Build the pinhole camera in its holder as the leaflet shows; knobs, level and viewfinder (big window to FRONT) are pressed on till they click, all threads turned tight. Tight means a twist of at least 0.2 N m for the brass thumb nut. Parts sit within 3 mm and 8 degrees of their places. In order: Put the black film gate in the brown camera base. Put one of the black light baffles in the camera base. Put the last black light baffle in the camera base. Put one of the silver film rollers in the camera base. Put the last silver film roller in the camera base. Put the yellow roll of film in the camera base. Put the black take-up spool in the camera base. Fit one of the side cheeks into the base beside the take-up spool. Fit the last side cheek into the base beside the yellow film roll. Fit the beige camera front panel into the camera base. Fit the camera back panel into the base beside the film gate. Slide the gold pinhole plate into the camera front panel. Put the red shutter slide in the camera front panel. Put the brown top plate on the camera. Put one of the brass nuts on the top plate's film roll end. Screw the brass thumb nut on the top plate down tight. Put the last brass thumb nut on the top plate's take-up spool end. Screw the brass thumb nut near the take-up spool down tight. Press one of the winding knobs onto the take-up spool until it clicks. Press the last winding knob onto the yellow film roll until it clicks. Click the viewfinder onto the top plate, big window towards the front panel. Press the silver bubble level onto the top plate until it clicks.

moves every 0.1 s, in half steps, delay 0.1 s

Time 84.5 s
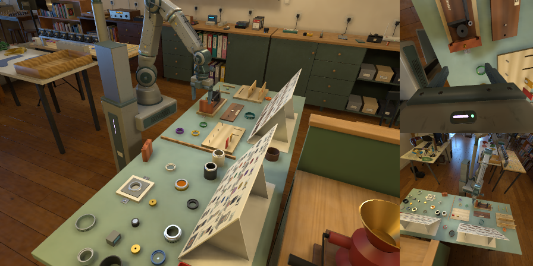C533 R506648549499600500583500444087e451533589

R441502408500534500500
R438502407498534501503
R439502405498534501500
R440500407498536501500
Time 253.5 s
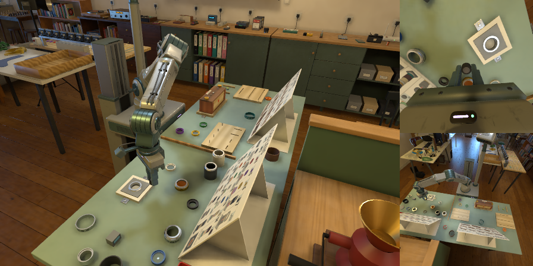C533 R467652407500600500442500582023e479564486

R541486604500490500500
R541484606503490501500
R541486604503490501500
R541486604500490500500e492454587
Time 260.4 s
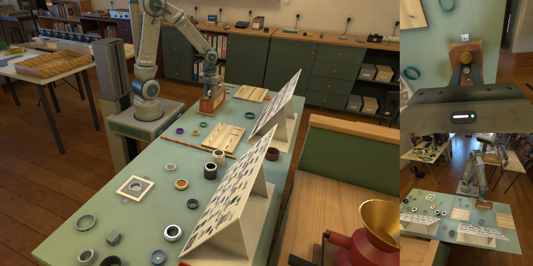C533 R518649568500600500409500542033e454532554

hold
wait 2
R502474499500498500500
R509452501500494500500
R536452511499482496500
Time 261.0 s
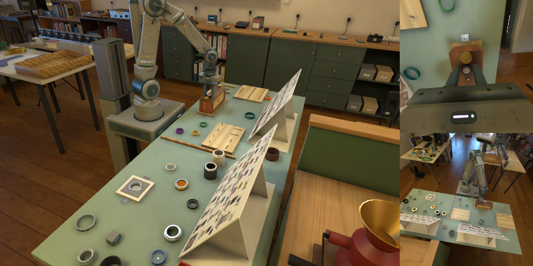C533 R518648568500600500409500541032e453532554

R567470521497470492500
R593494531494460489500
R605508533494452487500
R610516536494450487500
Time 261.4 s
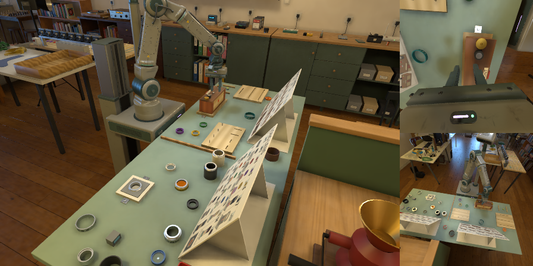C533 R530641572505600499403505523032e456533557

R612520537494450487503
R612520535491450486500
R612518535489448487500
R612518535489448487500
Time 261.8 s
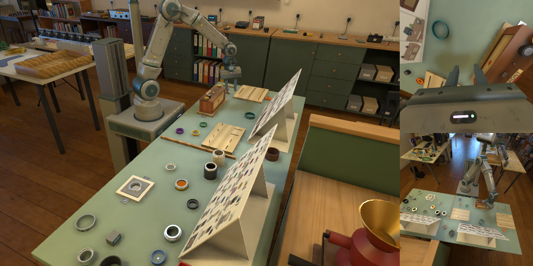C533 R553645579514599497402513487035e472540567

R612520535487450486500
R612518535487452486500
R610518536485450488503
R611518533483450489500
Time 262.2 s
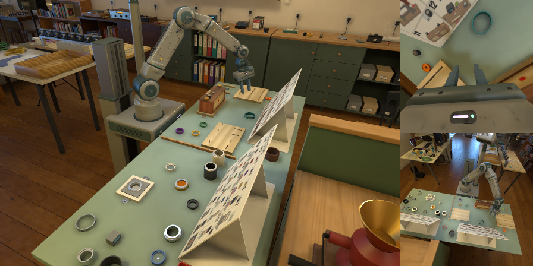C533 R576648587524597494414518452035e487549573

R612518535483452487500
R612518535483452487500
R612518535481452488500
R612518535479452488500
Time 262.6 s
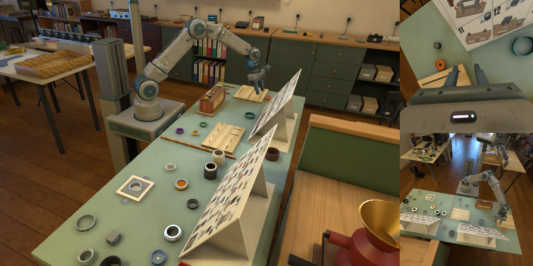C533 R599652594533594492437516424038e501563577

R610520536477454489504
R604528532477456489500
R593538529480462490500
R562544519487474494500
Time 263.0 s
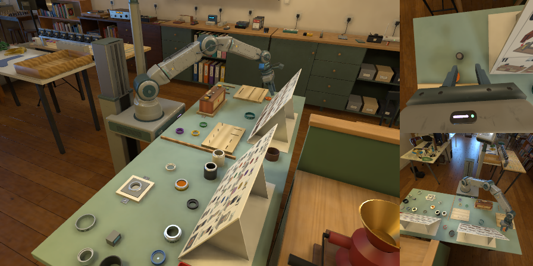C533 R621656601542590490466505406042e515583580

R530542508494486496500
R510524503
R503508501
hold
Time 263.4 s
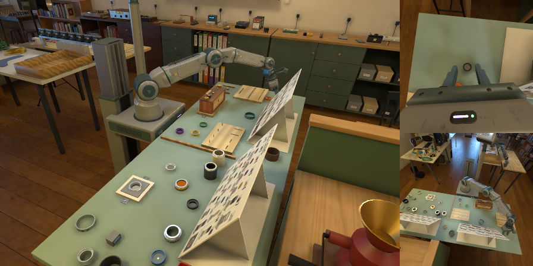C533 R630664603545589490479500402042e521597581

hold
hold
R499512498
R499526496
R499532496498500501500
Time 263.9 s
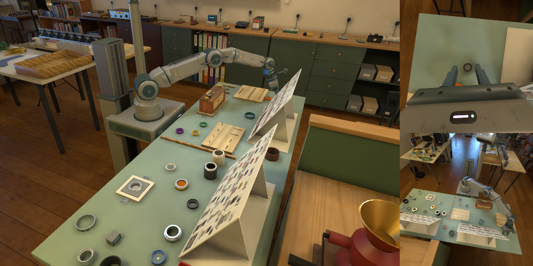C533 R630665604546588490479500402042e521597581

R499528498
R500516500
hold
hold
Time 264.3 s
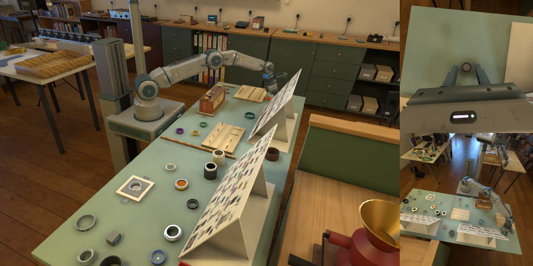C533 R630671603545588489479499402042e522600581

R497498499500500500460
R498500501500500500460
R500500500500500500472
R500500500
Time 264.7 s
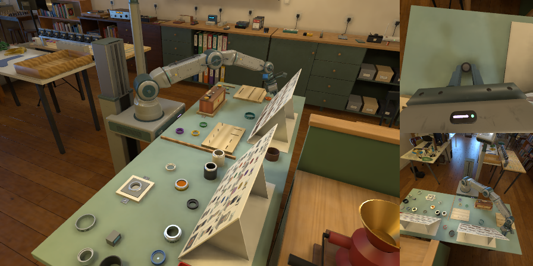C533 R630671603545588490479499402023e522599581

hold
hold
hold
R496476499500502500500
R487452498503508501500
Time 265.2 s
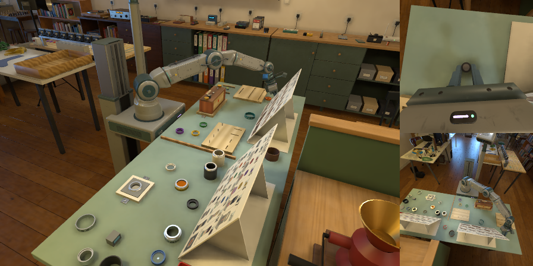C533 R630671603545588489479499402022e522599581

R461432499506520506500
R434432498508534510500
R413438499508544512500
R399452497509552514500
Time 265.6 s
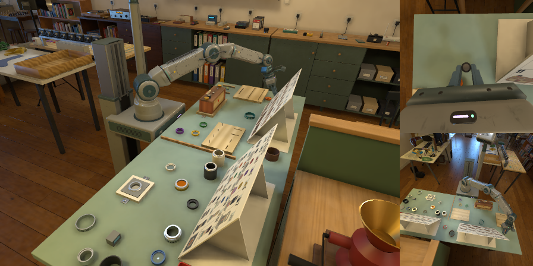C533 R622659603541590487466502406022e517588582

R392464495509556514500
R389470496506558513500
R387472497504560511500
R389474496502562512500
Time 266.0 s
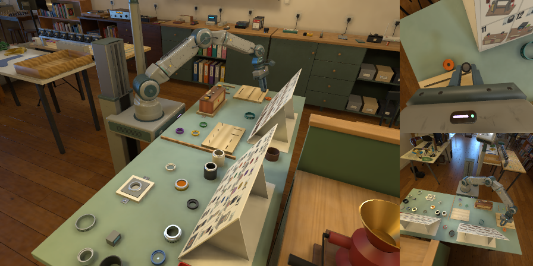C533 R601650602528594480433504426022e505572586

R388474494500562511500
R389474496496560508500
R387472497494560506500
R387472497493560505500
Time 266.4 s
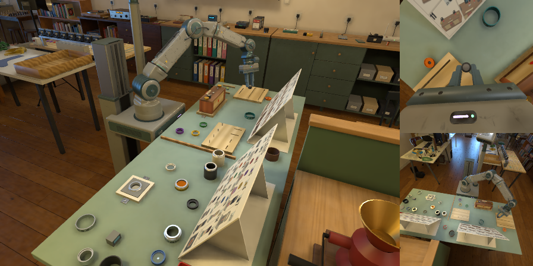C533 R578645602512595472408499460022e493562589

R389472496491560505500
R389472496487560505500
R387476497484560503500
R389484496484558501500
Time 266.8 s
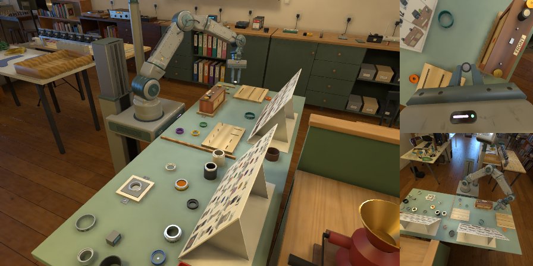C533 R556639601496593465400496502022e481555591

R401504496483552500500
R421524498483542500500e469498521
R453536499490526501500e485508524
R478536499496510501500e498510518
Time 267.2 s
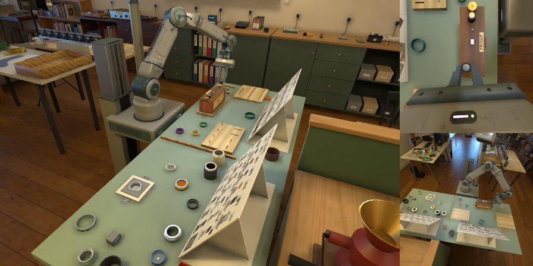C533 R536639601482589458407499537022e473551593

R495524498
hold
hold
R500500500
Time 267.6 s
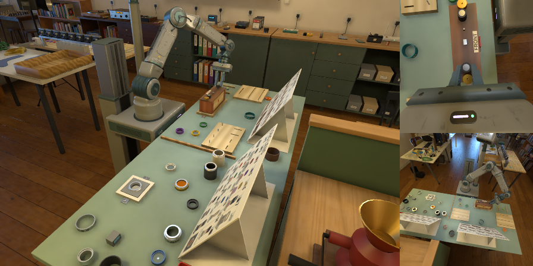C533 R533644600480588457409499541022e472553596

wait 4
R503502501
R503504501
R501508502
R500510500
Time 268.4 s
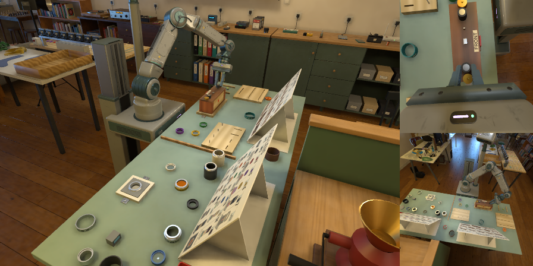C533 R533645601480588457409499541022e473553596

R500512500
R500512500
R500512500
R500512500
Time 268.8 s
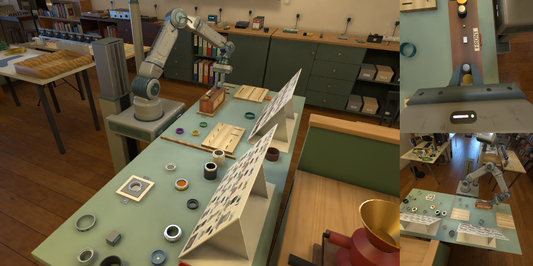C533 R533647601480588457409499541022e473554597

R500518500
R500520500
hold
R500516500
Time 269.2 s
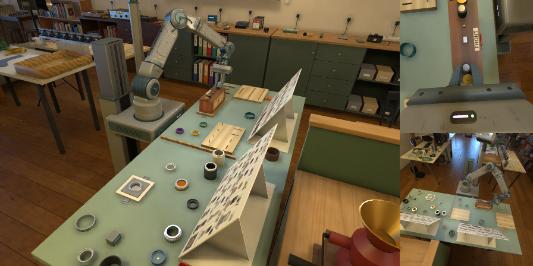C533 R533647601480588457409500541022e474554597

R500512500
R500508500
R500504500
R500500500
R500498500
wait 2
R500498500500500500510
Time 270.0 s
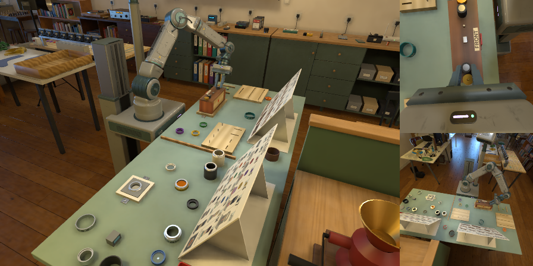C533 R533647601480588457409500541022e473554597

R500498500500500500509
hold
hold
hold
hold
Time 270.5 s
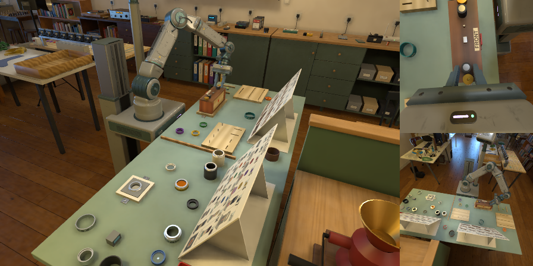C533 R533647601480588457409500541031e473554597

R499480496
R496464489
R489462462502502499500
R481476433504502499500
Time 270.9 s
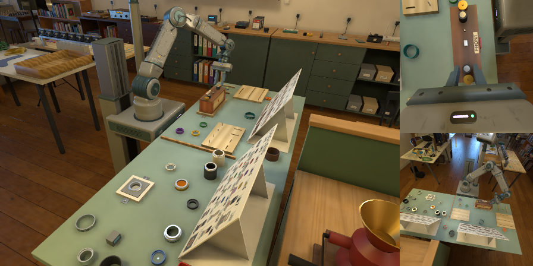C533 R533643599480588457409500541031e472552595

R476486407
R471492393504500499500
R472494389503500497500
R472492389503500497500
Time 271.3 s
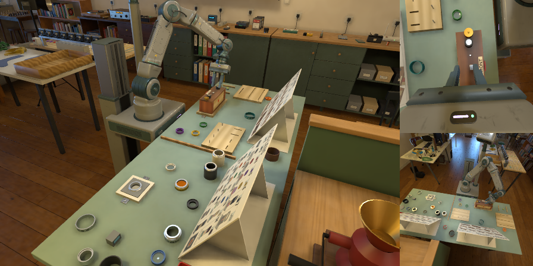C533 R528640580481590460409499542031e467544584

R470492390504500499500
R470494390504502499500
R472494389503502497500
R470494390503500497503
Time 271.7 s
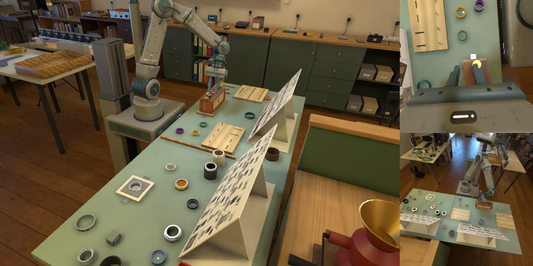C533 R521639557482591463410500543031e461536569

R470494390504500499500
R470494390504500499500
R471496392503500497500
R468496390503502497500
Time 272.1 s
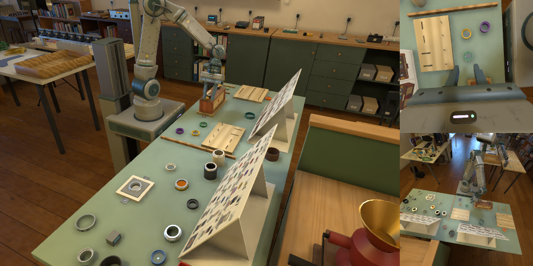C533 R515638535484593466409500542034e454532555

R466500389504502499500
R464502392504500499500
R461504393
R459506394501500497500
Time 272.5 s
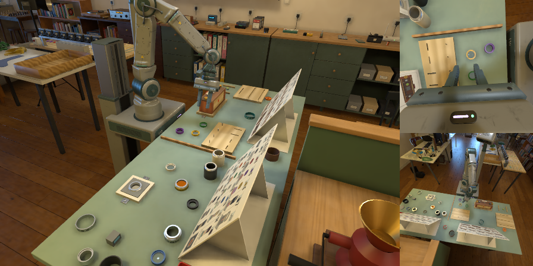C533 R508638512485594469410500543034e448531545

R459510394503502497500
R457512394503502497503
R455514395504500499500
R455514395502500499500e541506513
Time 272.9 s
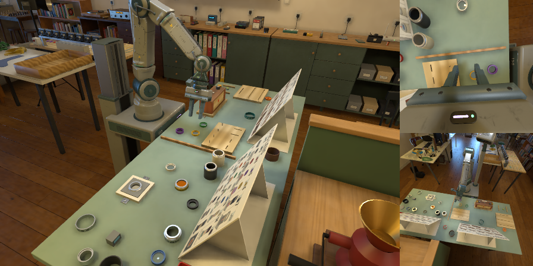C533 R499640491486595472410500544037e446531541

R457514394501500497500e562510514
R458512396501500497500
R454512393503502497500
R454514393
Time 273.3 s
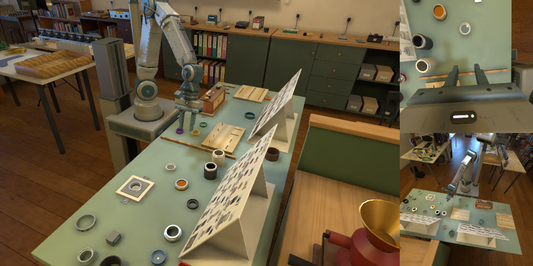C533 R489643469488596475410500544037e457532543

R455514395504500499500
R456514397504500499503
R453514396504500499500
R453514396503500497500
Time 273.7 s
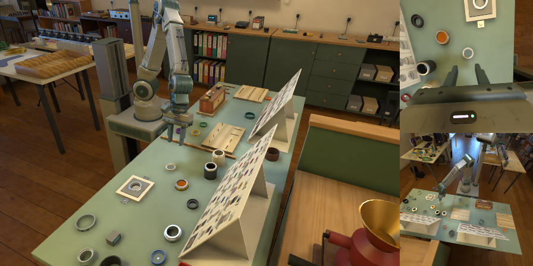C533 R480646448489597478411500545040e470537532

R453514396503500497500
R453514396
R453514396504500499500
R454514397
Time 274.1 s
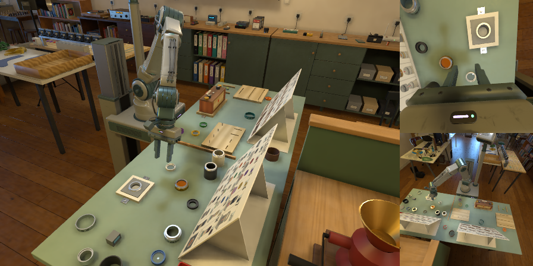C533 R470649426490598481411500545040e475544514

R453514396503500497500
R454514397503500497500
R454514397503502497500
R454514397504502499500
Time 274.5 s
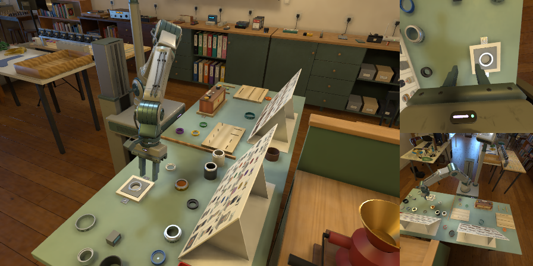C533 R461652405492598484411500545040e474553495

R456514397504500499500
R454514397503500497503
R454516397503500497500
R454514397
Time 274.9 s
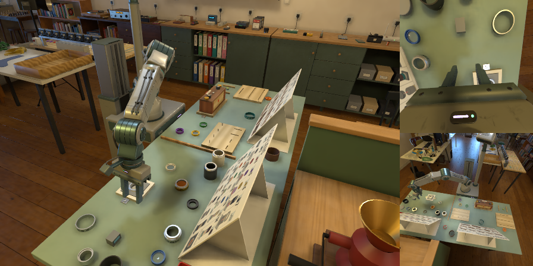C533 R451655384493599487411500546043e468568476

R460518404501500497500
R463520413503500497500
R473528440
R484534467
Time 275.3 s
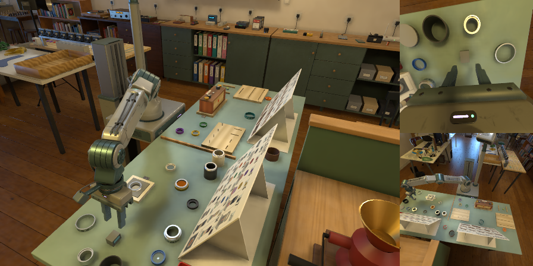C533 R443659365494599490411499546043e456589460

R498522488
R501508496
R499502498
hold
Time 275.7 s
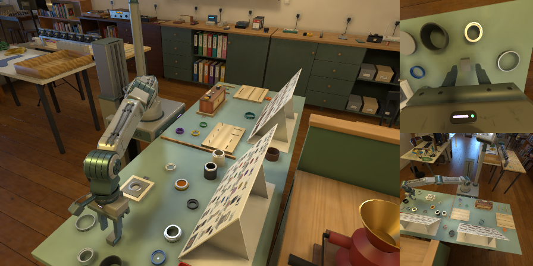C533 R441663362495599490411500546043e452597456

hold
hold
R504514499
R506530500
R504538501
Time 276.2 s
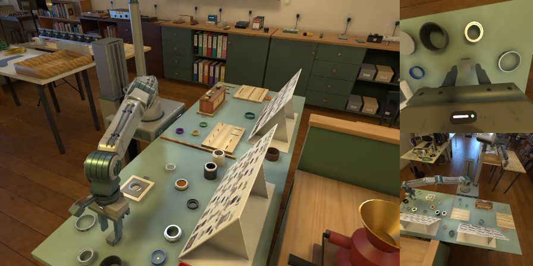C533 R442665362495599490411500546043e452597456

R502530499
R500516500
hold
hold
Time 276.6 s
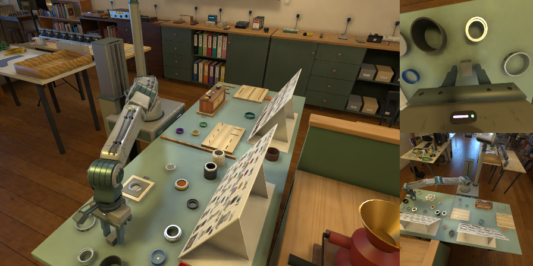C533 R442670362495599490411500546043e452600455

hold
R500500500500500500460
R500500500500500500460
R500500500500500500464
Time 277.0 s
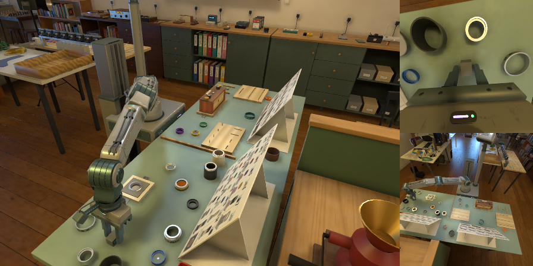C533 R442670362495599490411500546025e453599455

hold
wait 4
R502474506500498500500
R506448513500494500500
R517430536501484502500
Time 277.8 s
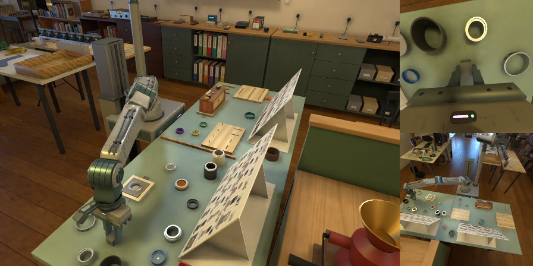C533 R442669362495599490411500546025e453598455

R528432562503474503500e545404550
R538440584505466502500
R542456596505462502500
R543472599506460504500
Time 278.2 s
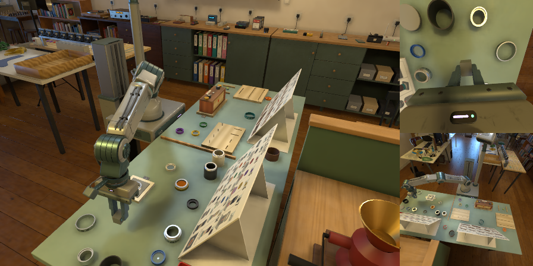C533 R447655374495599490405498530025e460580465

R544480601506458504500
R546484603505456502500
R545486605507456502500
R544488603507458502500
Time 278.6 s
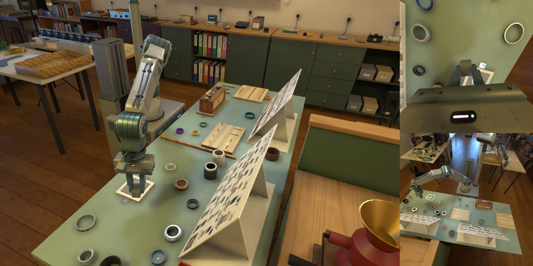C533 R457651394496600492400496500025e465561481

R546488603505458502500
R546486603505458502500
R544486603505458502500
R544488603504458501500
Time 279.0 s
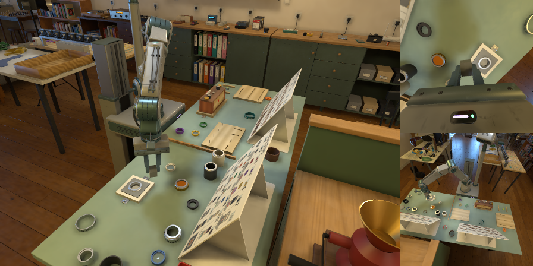C533 R466648416497600494405495470025e465549497

R544488603506456500500
R546486603506456500500
R546486603504458501500
R546488603504458501500
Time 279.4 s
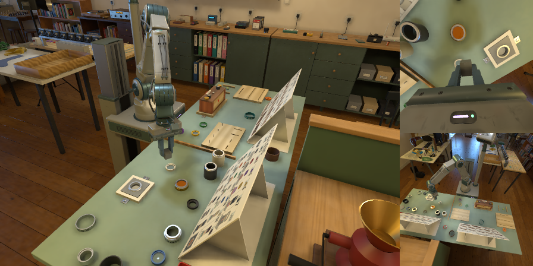C533 R475646437498600497419496442025e461540511

R544488603504458501500
R546488603504458499500
R547486604504458499500
R545486605506456498500
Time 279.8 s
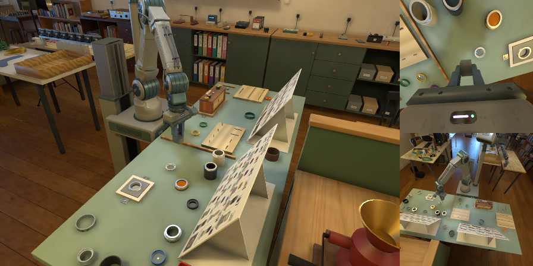C533 R485643458499600498440498420025e455535525

R544488603506456498500
R546488603504458499500
R546486603504458499500
R546488603504458499500
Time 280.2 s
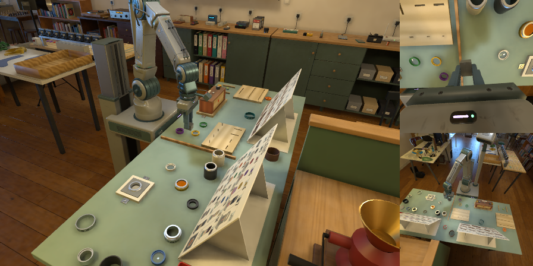C533 R494641479500600501467500405025e448532535

R544488603504456499500
R545488605503456497500
R543488606505458496500
R541490604505458496500
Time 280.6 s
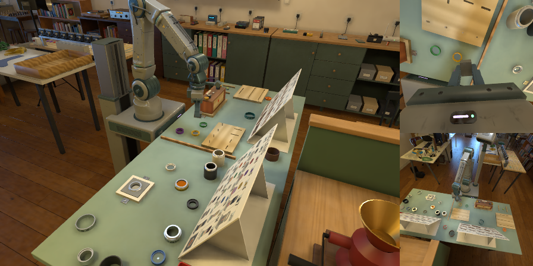C533 R504638501500600502498502400025e443531541

R539490605503456497500
R534492609503456497500
R532492610503458497500
R527494609504458494500
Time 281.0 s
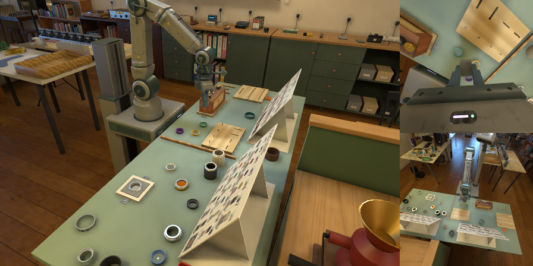C533 R512636523501600505529504404025e441531544

R525494610504458494500
R524494610502458495500
R524496610502458495500
R524496610502456495500
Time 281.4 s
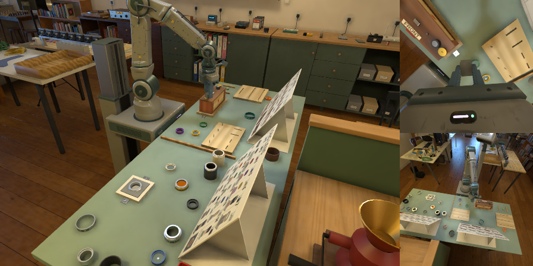C533 R517635545503600507556504417025e441531546

R524496610502456495500
R522500611502458495500
R521508609502460495500
R519524597502462495500
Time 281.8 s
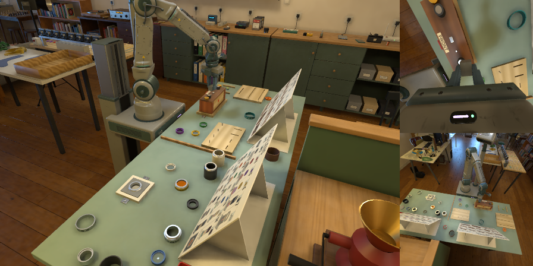C533 R522635568504600509579502439025e446531548

R517540581502468495500
R511546549503482497500
R503542522501492497500
R499526504
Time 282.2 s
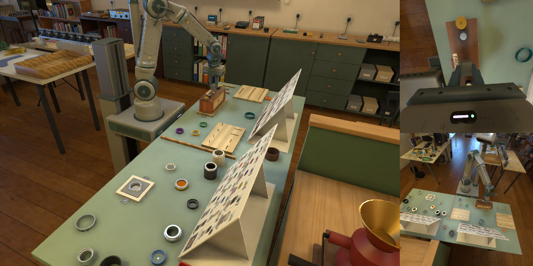C533 R525641585504599511591501458025e457533549

R500508500500500500500
hold
hold
hold
